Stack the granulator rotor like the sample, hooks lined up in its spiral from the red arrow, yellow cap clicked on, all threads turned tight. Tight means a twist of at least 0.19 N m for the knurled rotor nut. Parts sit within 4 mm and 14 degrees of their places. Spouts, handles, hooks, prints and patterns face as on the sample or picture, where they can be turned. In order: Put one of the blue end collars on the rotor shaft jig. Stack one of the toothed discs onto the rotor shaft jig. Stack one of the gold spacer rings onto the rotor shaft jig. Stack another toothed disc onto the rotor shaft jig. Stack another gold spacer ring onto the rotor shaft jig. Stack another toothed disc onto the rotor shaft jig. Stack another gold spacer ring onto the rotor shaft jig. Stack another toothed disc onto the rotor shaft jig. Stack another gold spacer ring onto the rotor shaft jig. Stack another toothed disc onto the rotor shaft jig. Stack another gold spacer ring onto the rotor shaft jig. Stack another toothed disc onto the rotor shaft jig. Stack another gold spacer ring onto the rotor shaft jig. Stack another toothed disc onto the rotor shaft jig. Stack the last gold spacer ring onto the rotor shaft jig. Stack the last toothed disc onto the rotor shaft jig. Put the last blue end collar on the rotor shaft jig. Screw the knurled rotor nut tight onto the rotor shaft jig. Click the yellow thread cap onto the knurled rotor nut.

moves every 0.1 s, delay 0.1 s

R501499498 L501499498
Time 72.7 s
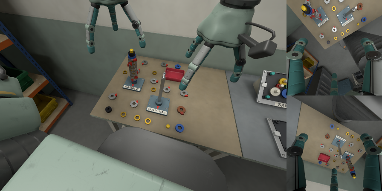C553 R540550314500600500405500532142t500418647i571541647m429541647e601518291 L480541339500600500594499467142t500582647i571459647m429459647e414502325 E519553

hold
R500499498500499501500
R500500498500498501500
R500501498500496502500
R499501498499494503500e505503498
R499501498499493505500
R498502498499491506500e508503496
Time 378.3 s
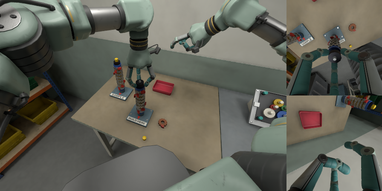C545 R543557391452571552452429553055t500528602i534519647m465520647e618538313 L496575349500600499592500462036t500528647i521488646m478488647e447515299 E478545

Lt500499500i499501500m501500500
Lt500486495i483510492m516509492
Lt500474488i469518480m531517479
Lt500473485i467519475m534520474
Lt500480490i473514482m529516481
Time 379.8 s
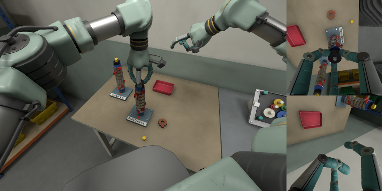C545 R543557391452571552452429553055t500528602i534519647m465520647e618538313 L496575349500600498472499404027t500523645i517491645m481489646e445529303 E478545

L499499499500567500500
L499499499500566500500
L499498499500566499500e507515503
L499498500500567499500i463517471e505508501
L499498500500567499500e504502500
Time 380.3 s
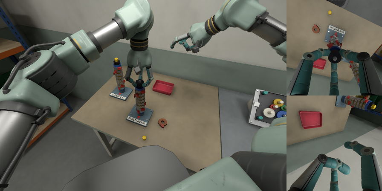C545 R543556392452571552452429553055t500528602i534519647m465520647e618538314 L496576349500600499404499473027t500523645i518491645m482489645e446536305 E478545

L499498500500567499500e504500500
L499498500500567499500i462516470m536522470e505499501
L499498500500567500500e506500501
L500498500500567500500e504501499
L500498500500567499500e504499500
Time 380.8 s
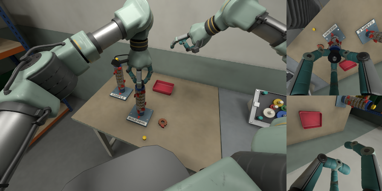C545 R543556392452571552452429553055t500528602i534519647m465520647e618538314 L496576349500600499427501568027t500522644i518491645m482489645e446537305 E478545

L500498500500567499500e505500501
L501498500500567499500e506499501
L501498500500567499500e505500500
L501498499500567499500e504499500
L501498499500567499500i461517469e504501500
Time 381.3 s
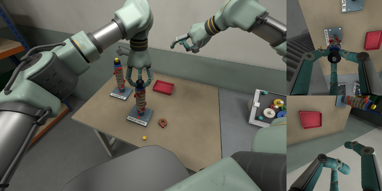C545 R544557392452571552452429553055t500528602i534519647m465520647e618538314 L496576349500600498520502598027t500522644i518490645m481488645e446537305 E478545

L501498499500567499500e503501499
L501498499500567499500e503500499
L501498498500567499500
L501498498500568499500
L501498497500568499500
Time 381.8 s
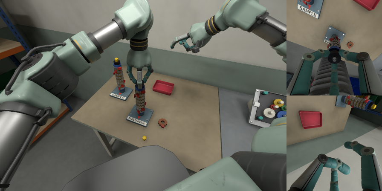C545 R543557391452571552452429553055t500528602i534519647m465520647e618538313 L496576349499600498594501534027t500522644i516489645m480489646e447538305 E478545

L501498497500564499500
L501498497500544499500t500476487i465517473m537520472
L500498497500522499500t500479489i468515477m534518476
Lm535519475
Lt500475486i465517472m538521470
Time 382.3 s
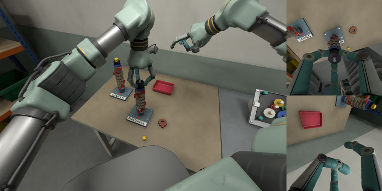C545 R543557391452571552452429553055t500528602i534519647m465520647e618538313 L496576349499600498597500474028t500522644i516489645m480489646e449543305 E478545

Lt500474485i463518470m540522468
Lt500480489i470515479m532517478
Lt500493497i489505495m512507495
Lt500501500i500499500m499500500
Lt500502500i501499500m498499500
Lt500503500i502499500m498499500
hold
Lt500501500
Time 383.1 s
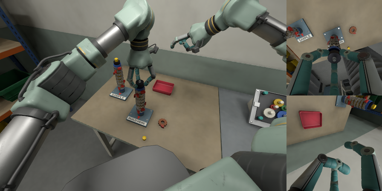C545 R543557391452571552452429553055t500528602i534519647m465520647e618538313 L496576349500600498597500474034t500525645i520487646m477487646e448543305 E478545

Lt500498500
L499499499501497500500t500498500
L499498498501478500500i499500499
L499498498500457501500
L499498498500441501500
L499498498500435501500
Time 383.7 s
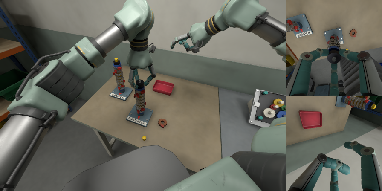C545 R543557391452571552452429553055t500528602i534519647m465520647e618538313 L496576349499600498600501506034t500524645i521487645m477487646e447539305 E478545

L499498498501434501500i499500500
L499498498501434501500i499500500
L500499498501435501500
L500499498500435500500i498500500
L500499498500434500500
